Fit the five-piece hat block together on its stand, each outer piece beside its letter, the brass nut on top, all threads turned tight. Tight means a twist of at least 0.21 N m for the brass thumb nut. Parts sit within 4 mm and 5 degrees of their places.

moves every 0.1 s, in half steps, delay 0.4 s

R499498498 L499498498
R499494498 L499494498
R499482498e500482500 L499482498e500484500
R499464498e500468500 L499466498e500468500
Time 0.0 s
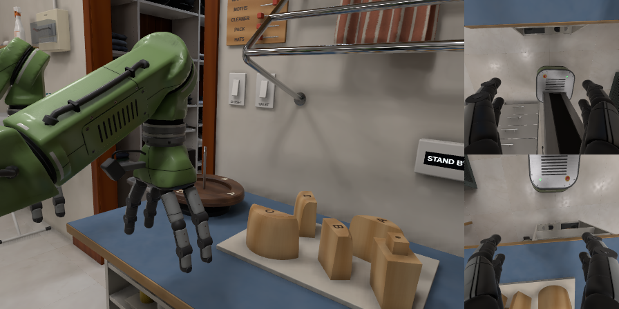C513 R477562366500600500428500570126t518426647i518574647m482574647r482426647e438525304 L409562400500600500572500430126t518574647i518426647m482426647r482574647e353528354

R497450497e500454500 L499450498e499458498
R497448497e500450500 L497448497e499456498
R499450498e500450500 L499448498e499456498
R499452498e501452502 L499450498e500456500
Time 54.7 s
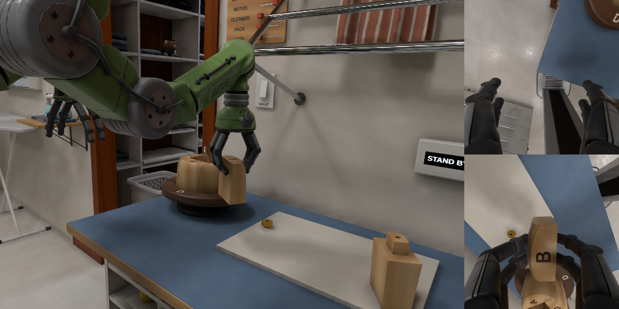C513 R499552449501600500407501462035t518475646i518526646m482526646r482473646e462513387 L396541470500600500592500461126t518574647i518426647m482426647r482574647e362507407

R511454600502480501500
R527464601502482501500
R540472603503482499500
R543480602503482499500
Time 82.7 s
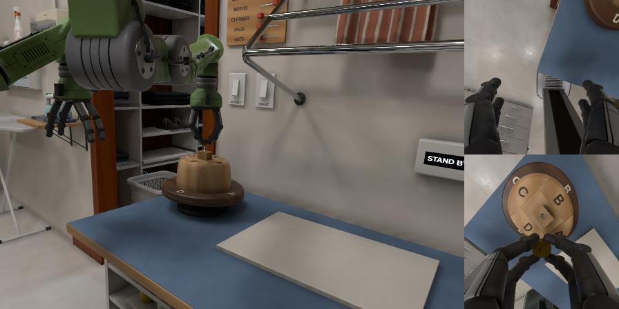C513 R482544498500600499597500523005t519490647i518511646m482511646r482489646e466491425 L396541471500600500592500461126t518574647i518426647m482426647r482574647e362507407

R501510506
R500506500
Rt499506497i501493497m501491496r501507497e501486503
hold
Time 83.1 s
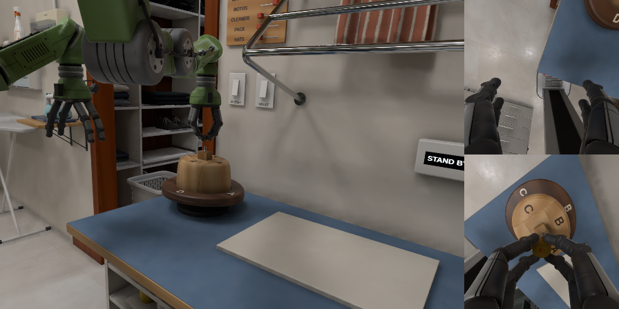C513 R481545505500600499594500534005t519490647i518511646m482511646r482489646e466489430 L396541470500600500592500461126t518574647i518426647m482426647r482574647e361507407

hold
hold
hold
hold
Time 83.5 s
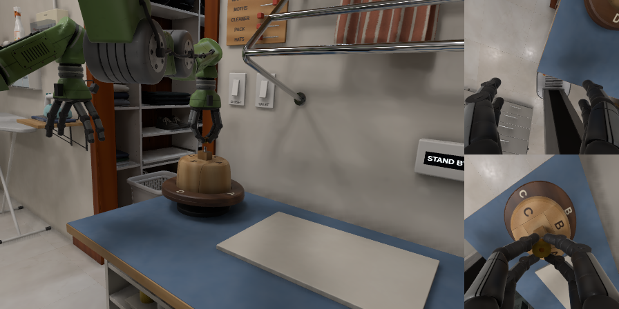C513 R481546506500600500594500535005t519490647i518511646m482511646r482489646e466488430 L396541470500600500592500461126t518574647i518426647m482426647r482574647e361507407

hold
R502500497
hold
R501498496
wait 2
R499500497
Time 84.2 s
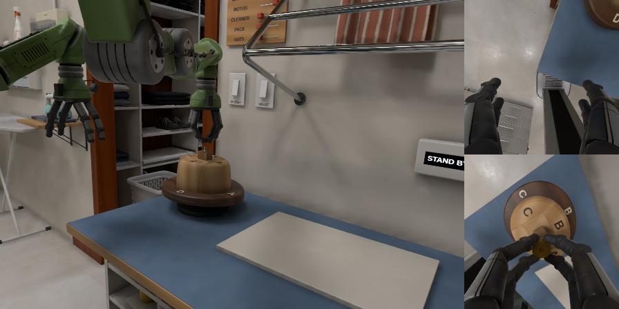C513 R481546506500600500594500535005t518490646i518511646m482511646r482489646e466489430 L396541470500600500592500461126t518574647i518426647m482426647r482574647e362507407

R498504499
R498508499
R499510497
R499510497500498500500
R499508497
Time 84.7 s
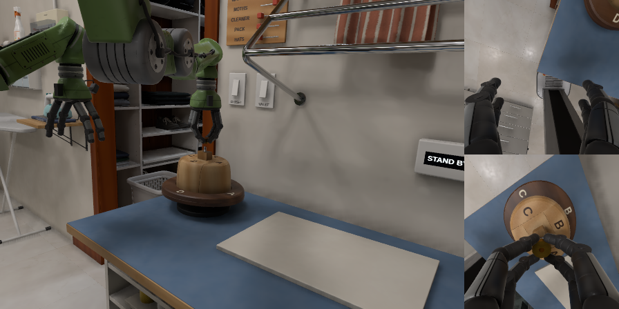C513 R481547506500600500594500535005t518490646i518511646m482511646r482489646e466489430 L396541470500600500592500461126t518574647i518426647m482426647r482574647e362507407

R499508497
R499510497
R499512497
R499510497
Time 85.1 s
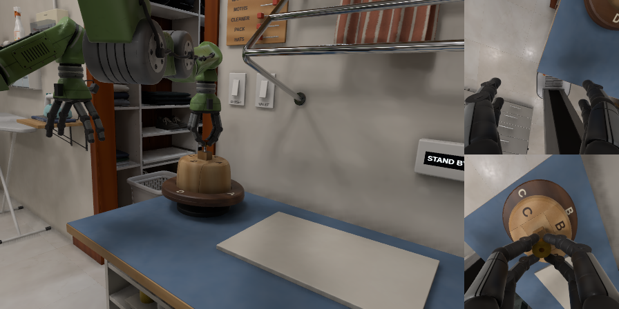C513 R481549506500600500593500536005t518490646i518511646m482511646r482489646e466490430 L396541470500600500592500461126t518574647i518426647m482426647r482574647e362507407

R499506497
hold
Ri501493498m501491496r501506498
hold
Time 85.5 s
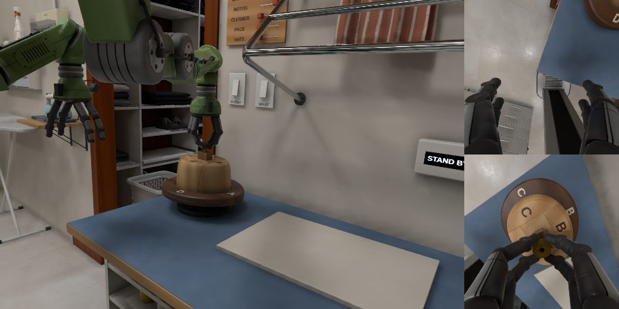C513 R481552506500600500593500536005t518490646i518511646m482511646r482489646e466491430 L396541470500600500592500461126t518574647i518426647m482426647r482574647e362507407

hold
R498500496500518500500t499508497i501488495m501487494r501510496
R498500496500538500500i501487495m501486494r501511496
R499500497500570500500i501488495m501486494r501510496
R499498497500598500500i501488495m501485493r501510496
R498498496500612500500t500509496i501488495m501486493r501510496
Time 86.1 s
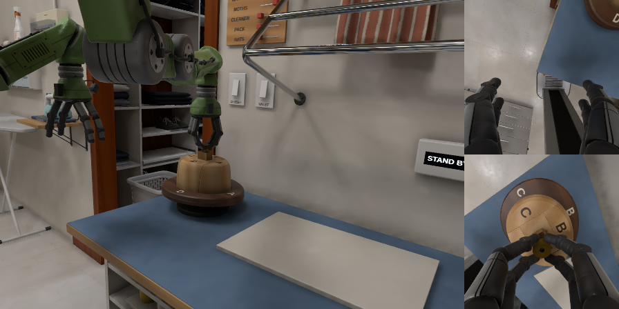C513 R481552506500600500594500535005t518490646i518511646m482511646r482489646e466491430 L396541470500600500592500461126t518574647i518426647m482426647r482574647e361507407

R499500497500616500500i501488495m501486494r501510496
R498498496500616500500i501488495m501486494r501510496
R498498496500616500500
R498498499500616500500
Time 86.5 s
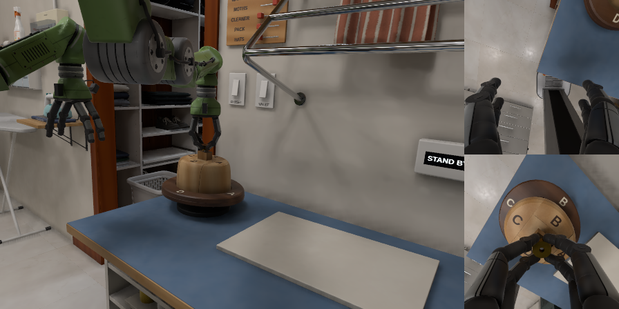C513 R481552506500600500595500470005t518490646i518511646m482511646r482490646e466494430 L396541470500600500592500461126t518574647i518426647m482426647r482574647e361507407

R499498497500614500500
R498498496500614500500
R498498496500616500500
R498498499500616500500t499509496i501489495m501487494r501510495
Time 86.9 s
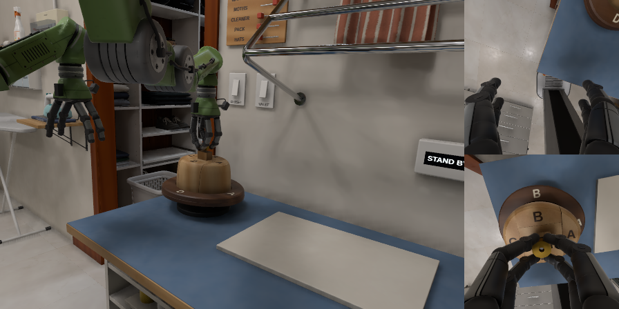C513 R481552506500600500542500409004t519490646i518510646m482510646r482490646e466498431 L396541470500600500592500461126t518574647i518426647m482426647r482574647e361507407

R498498499500614500500i501489495m501487494r501510495
R499498497500614500500i501489495m501487494r501510496
R499498497500616500500i501489495m501487494r501511496
R499498497500616500500i501490496m501487494r501511496
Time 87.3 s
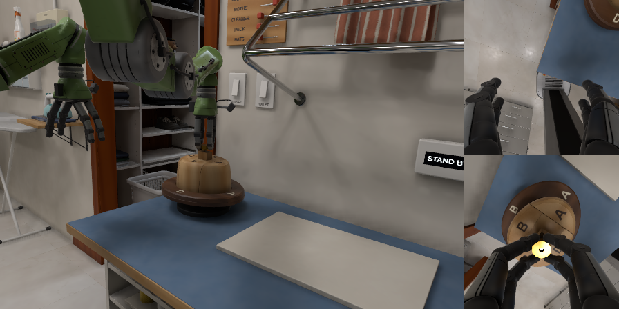C513 R481552506500600500461500408004t519490646i518510646m482510646r482490646e466502431 L396541470500600500592500461126t518574647i518426647m482426647r482574647e361507407

R498498499500614500500i501490496m501487494r501511496
R499498497499614502500i501489496m501487494r501511496
R499498497499616502500i501489496m501487494r501511496
R499498497500616500500i501489495m501487494r501511495
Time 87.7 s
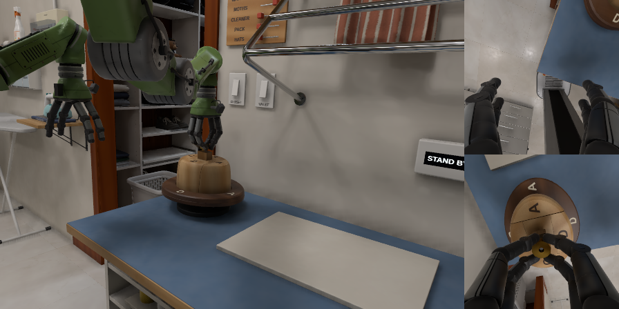C513 R481552506500600500406500466004t519490646i518510646m482510646r482490646e466504431 L396541470500600500592500461126t518574647i518426647m482426647r482574647e361507407

R499498497500614500500i501489495m501487494r501511496
R499498497500614500500i501489495m501487494r501511496
R499498497500616500500i501489495m501487494r501510496
R499498497500616500500i501489495m501487494r501510495
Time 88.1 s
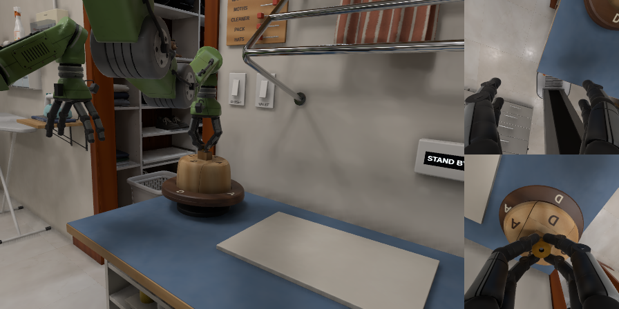C513 R481552506500600500407500537004t519490646i518510646m482510646r482490646e466506432 L396541470500600500592500461126t518574647i518426647m482426647r482574647e361507407

R499498497500614500500i501489495m501487494r502511495
R499498497500614500500i502489495m501487494r502510496
R499498497500616500500i502489495m501487494r502510496
R499498497500616500500i502489495m501486494r502510496
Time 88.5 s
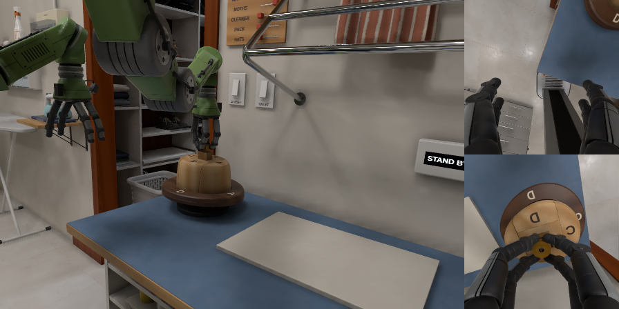C513 R481552506500600500464500593004t519490646i518510646m482510646r482490646e467508433 L396541470500600500592500461126t518574647i518426647m482426647r482574647e361507407

R499496497500608500500i502489495m501486494r502510496
R499496497501568498500i502489495m502487494r502510496
R499498497501526498500i502489495m502486494r502510496
Ri502489495m502486494r502510496
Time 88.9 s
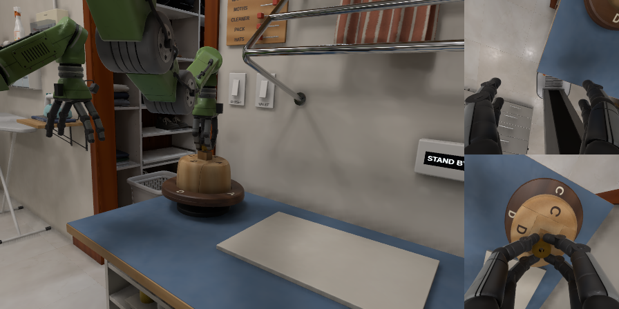C513 R481552506500600500545500589004t519490646i518510646m482510646r482490646e467509433 L396541470500600500592500461126t518574647i518426647m482426647r482574647e361507407

R499496497500500500500i502489495m502486494r502510496
Ri502489495m502486494r502510496
Ri502489495m502486494r502510496
R499498497t499507497i501492496m501490495r501508497
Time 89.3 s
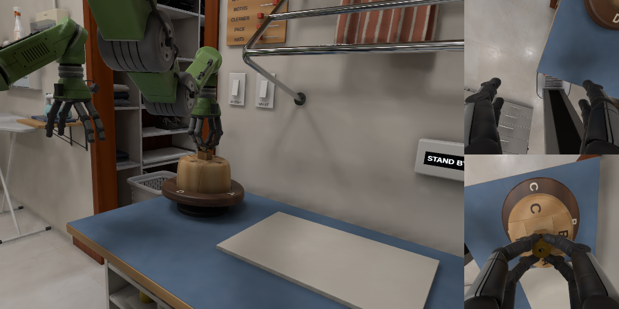C513 R481552506500600500577500564004t519490646i518510646m482510646r482490646e467510433 L396541470500600500592500461126t518574647i518426647m482426647r482574647e361507407

R499498497500496500500t500502499i500497499m500496499r500503499
R499498497500486500500t500499500i500501500m500501500r500499500
R499498497500450500500t500499500i500501500m500501500r500499500
R499498497500412500500t500498500i500501500m500502500r500498500
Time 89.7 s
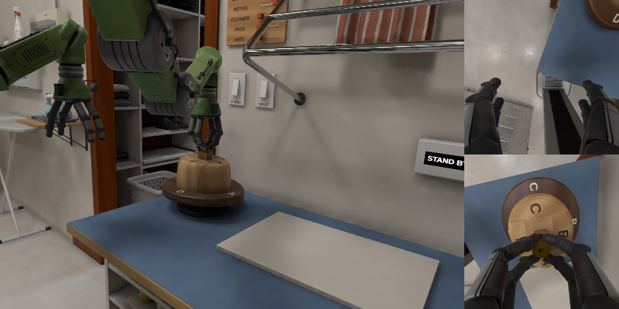C513 R481552506500600500576500565005t519490646i518510646m482510646r482490646e467510433 L396541470500600500592500461126t518574647i518426647m482426647r482574647e361507407

R499498497500394500500t500497500i500502500m500503500r500498500
R499498497500390500500t500493500i500505500m500506500r500495500
R499500497500390500500i500505499m500506500r500495499
R499500497500390500500i500504500m500506500r500496500
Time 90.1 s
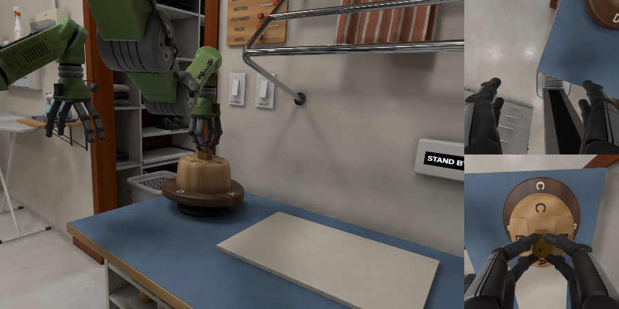C513 R481552506500600500551500586009t519488646i518513647m482512646r482487647e467509433 L396541470500600500592500461126t518574647i518426647m482426647r482574647e361507407

R499500497500390500500m500502500
R499496497500388500500t499500500
R499498497500390500500
R499498497499390502500
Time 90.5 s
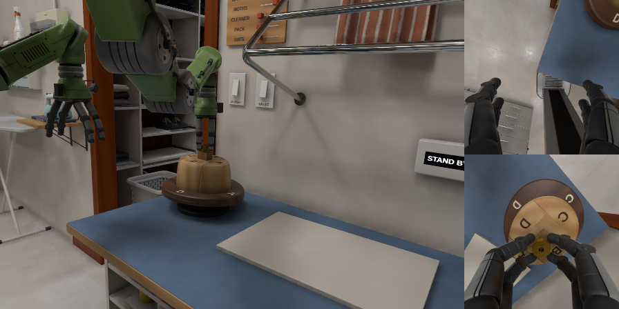C513 R481552506501600500465500594021t519482646i518518646m482519646r482482646e466508432 L396541470500600500592500461126t518574647i518426647m482426647r482574647e361507407

R499498497500390500500
R499498497500390500500
R499500497500390500500
R501498498500390500500
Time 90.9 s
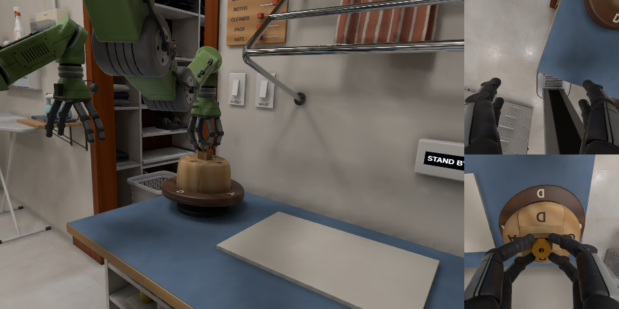C513 R481552506500600500413500549021t518482646i518519647m482518646r482481647e467507432 L396541470500600500592500461126t518574647i518426647m482426647r482574647e362507407

R499498497500390500500
R499498497500390500500
R499498497500388500500
R499498497502390501500
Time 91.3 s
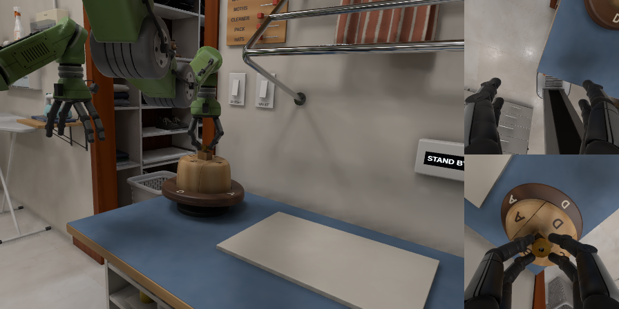C513 R481552506500600500407500463021t518482646i518519647m482518646r482481647e466505432 L396541470500600500592500461126t518574647i518426647m482426647r482574647e362507407

R499498497502390501500
R499498497500390500500
R499498497500390500500
R499500497500390500500
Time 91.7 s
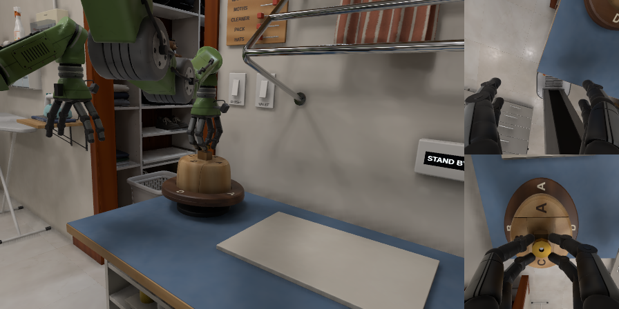C513 R481552506500600500453500412021t518482646i518519647m482518646r482481647e466502431 L396541470500600500592500461126t518574647i518426647m482426647r482574647e362507407

R499500497500390500500
R499498497502390501500
R501496498502390501500
R501498498500390500500
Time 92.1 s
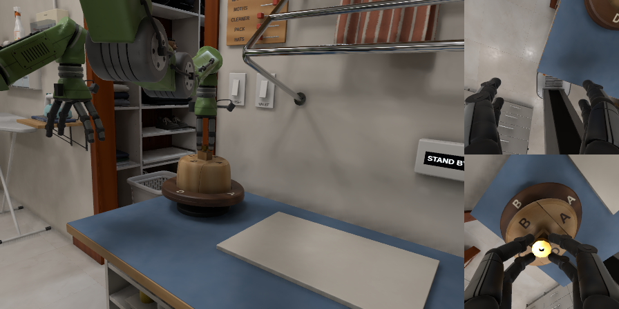C513 R481552506500600499539499408021t518482646i518519647m482518646r482481647e466500431 L396541470500600500592500461126t518574647i518426647m482426647r482574647e362507407

R499498497500390500500
R499498497502390501500
R499498497502390501500
R499498497500396500500
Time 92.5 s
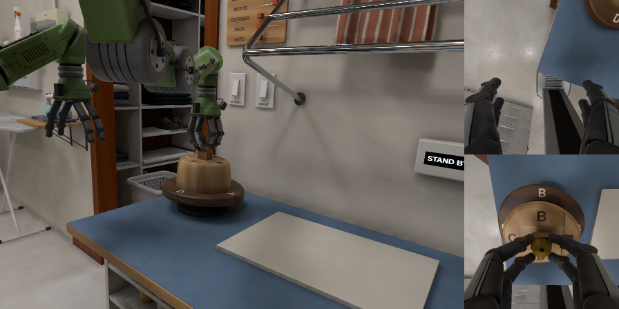C513 R481552506500600499589500454021t518482646i518519647m482518646r482481647e466496431 L396541470500600500592500461126t518574647i518426647m482426647r482574647e362507407

R499498497500434500500
R499498497500474500500
hold
hold
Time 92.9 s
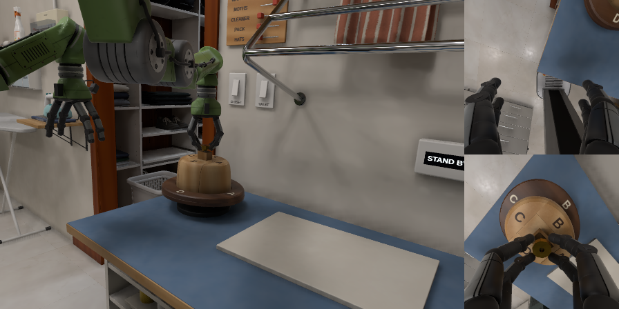C513 R481552506500600499593500537021t518482646i518519647m482518646r482481647e466493430 L396541470500600500592500461126t518574647i518426647m482426647r482574647e362507407

R499498497500504500500t500502500i500497500m500498500r500503500
R501498498500506500500t500505500i500495500m500496500r500505500
R500498500500508500500r500505500
R498498499502512501500t500505500i500495500m500496500r500505500
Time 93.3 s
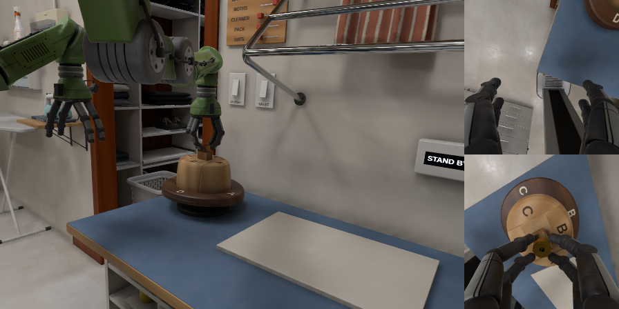C513 R481552506500600499591500541021t518482646i518519647m482518646r482481647e466493430 L396541470500600500592500461126t518574647i518426647m482426647r482574647e362507407

R499498497503522499500t500505500i500495500m500496500r500505500
R501500496501536498500t500505500i500495500m500496500r500500499
R499500497500566500500t500502500i500500499m500496500
R499500497499596502500i500498499m500499500r500502499
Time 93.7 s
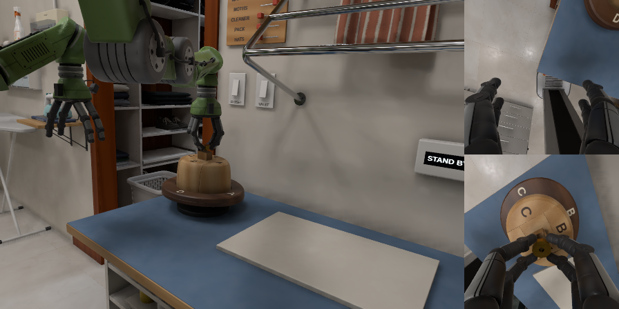C513 R481552506500600500594500534010t518487646i518514647m482514646r482486647e466493430 L396541470500600500592500461126t518574647i518426647m482426647r482574647e362507407

R501500496500612500500t500504498i500493497m500494497r500508498
R499500497500614500500t500508496i500488495m500489495r500513496
R499498497500614500500t500510495i500486495m500486494r500514495
R499498497500616500500i500487495r500511496
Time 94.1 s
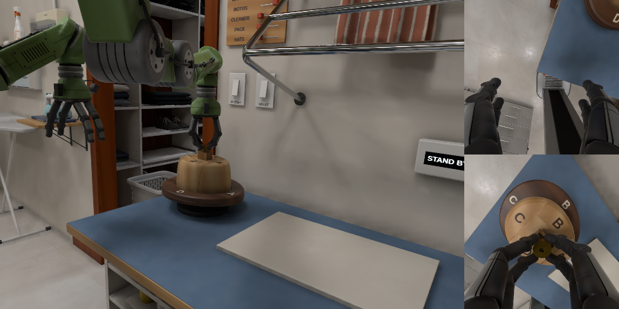C513 R481552506500600500600500491008t518489647i518512647m482513647r482487646e466495430 L396541470500600500592500461126t518574647i518426647m482426647r482574647e362507407

R499498497500616500500
R498498496500616500500i500489495
R498498496500616500500r500511495
R499498497500616500500i500488495m500488495r500512495
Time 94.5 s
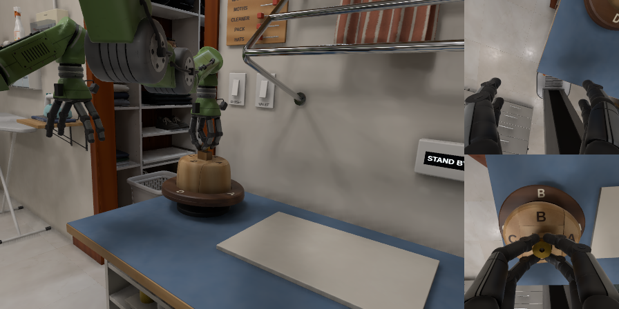C513 R481552506500600500561500421004t518490646i518510646m482512646r482490646e466499431 L396541470500600500592500461126t518574647i518426647m482426647r482574647e361507407

R498498499500616500500
R497498498500614500500
R498498499500614500500
R498498499500616500500
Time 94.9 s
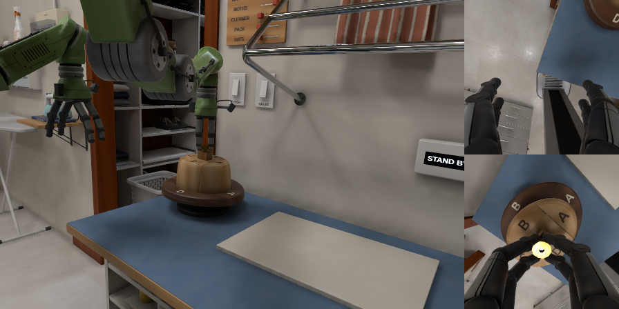C513 R481552506500600500472500404003t519491646i518509646m482512646r482490646e466502431 L396541470500600500592500461126t518574647i518426647m482426647r482574647e361507407

R498498499500616500500
R498498499500616500500
R500498500500616500500
R500498500500616500500
